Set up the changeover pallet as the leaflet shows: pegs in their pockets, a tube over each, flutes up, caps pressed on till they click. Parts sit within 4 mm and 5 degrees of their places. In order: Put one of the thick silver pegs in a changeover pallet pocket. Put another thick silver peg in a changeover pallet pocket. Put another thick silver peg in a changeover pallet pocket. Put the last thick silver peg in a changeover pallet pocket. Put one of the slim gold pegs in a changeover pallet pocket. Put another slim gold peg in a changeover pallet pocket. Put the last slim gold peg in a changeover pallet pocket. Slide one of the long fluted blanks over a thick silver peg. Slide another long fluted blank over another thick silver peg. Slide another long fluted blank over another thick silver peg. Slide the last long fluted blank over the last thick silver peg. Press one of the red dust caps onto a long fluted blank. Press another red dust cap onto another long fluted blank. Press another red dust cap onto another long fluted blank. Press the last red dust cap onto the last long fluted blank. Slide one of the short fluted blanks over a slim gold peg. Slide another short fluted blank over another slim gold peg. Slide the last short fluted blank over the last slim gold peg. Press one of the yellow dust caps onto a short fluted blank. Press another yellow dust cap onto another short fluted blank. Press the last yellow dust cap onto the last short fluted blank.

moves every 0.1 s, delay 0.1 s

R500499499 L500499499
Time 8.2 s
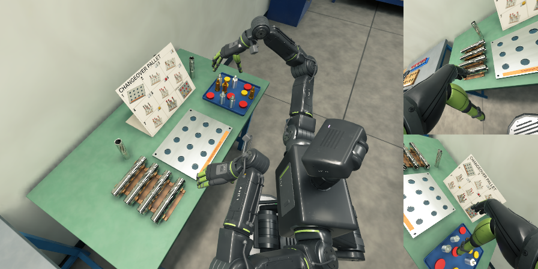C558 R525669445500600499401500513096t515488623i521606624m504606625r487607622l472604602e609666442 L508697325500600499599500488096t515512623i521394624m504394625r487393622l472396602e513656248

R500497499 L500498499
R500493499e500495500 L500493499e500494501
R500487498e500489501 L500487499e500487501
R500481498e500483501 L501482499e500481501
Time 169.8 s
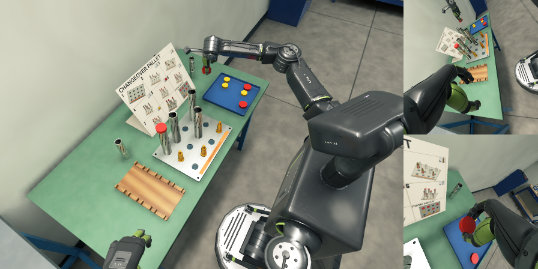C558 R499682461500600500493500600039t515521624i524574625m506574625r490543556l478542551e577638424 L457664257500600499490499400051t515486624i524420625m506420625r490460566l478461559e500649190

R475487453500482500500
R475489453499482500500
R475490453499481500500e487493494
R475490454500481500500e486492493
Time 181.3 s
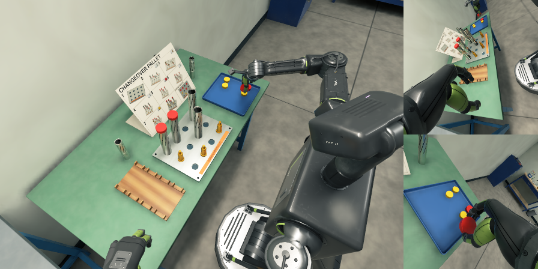C558 R549702457500600500506500600039t515519624i523572625m506573625r490542557l478541552e624648426 L457664258500600499491499400051t515486624i524420625m506420625r490460566l478461559e500649190

R464467487500487500500
R458475484500485500500
R455481483500484500500
R453484483500483500500e466486503
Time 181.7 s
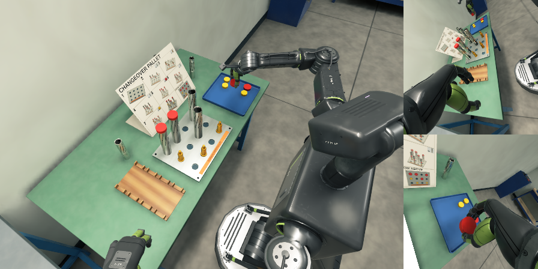C558 R531691450501600500484500599039t515519624i523572625m506573625r490542556l478542551e612644428 L457664258500600499491499400051t515486624i524420625m506420625r490460566l478461559e500649190

R454485482500483501500
R455484482500483501500
R454484482500483501500
R454484483500483501500
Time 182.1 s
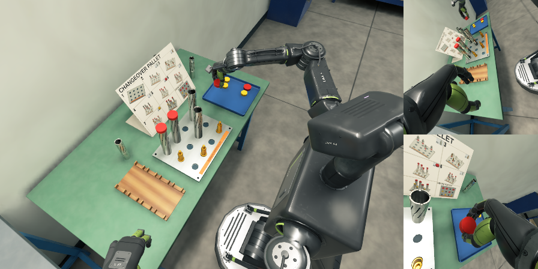C558 R510684442500600500459500591039t515519624i523572625m506573625r490542556l478542551e597639428 L457664257500600499491499400051t515486624i524420625m506420625r490460566l478461559e500649190

R454484483500483500500
R454484483500483500500
R457487483500484501500e467493492
R467495487500488501500e475496493
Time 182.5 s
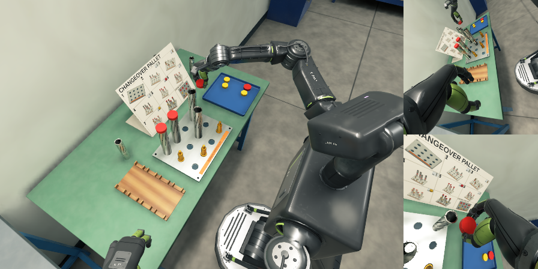C558 R490678435501600500438501578039t515519624i523572625m506573625r490542556l478542551e582636425 L457664257500600499491499400051t515486624i524420625m506420625r490460566l478461559e500649190

R479504492500492501500e483499495
R492505497e493502498
R499501500
R502499501500500501500
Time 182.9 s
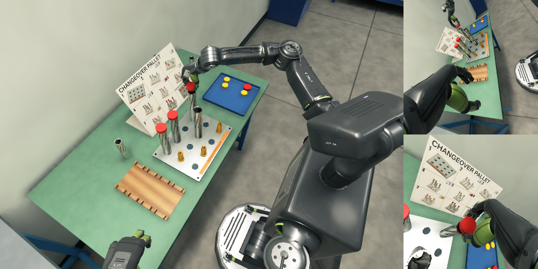C558 R483680432501600500432501573039t515519624i523572625m506573625r490542556l478542551e577636424 L457664257500600499491499400051t515486624i524420625m506420625r490460566l478461559e500649190

R502499500
R502500500
R501502500
R501503500
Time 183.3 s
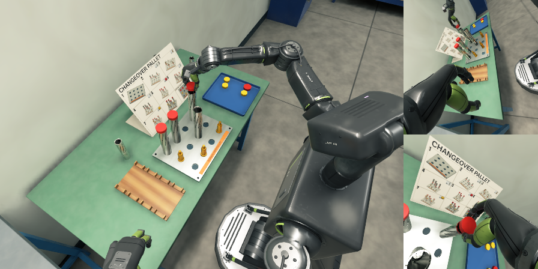C558 R483680432500600500432500573039t515519624i523572625m506573625r490542556l478542551e577636424 L457664257500600499491499400051t515486624i524420625m506420625r490460566l478461559e500649190

R502504500
R502504500
R501504500t502529492
R501504500
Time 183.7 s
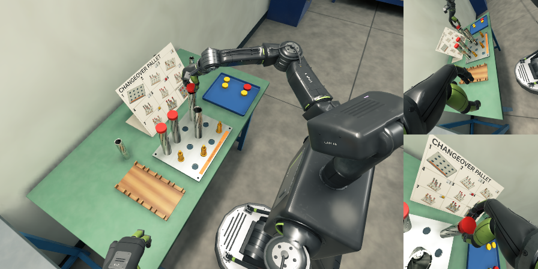C558 R483682432500600500432500573039t515519624i523572625m506573625r490542556l478542551e577637424 L457664257500600499490499400051t515486624i524420625m506420625r490460566l478461559e500649190

R501504500
R501504500
R502504500
R502504500
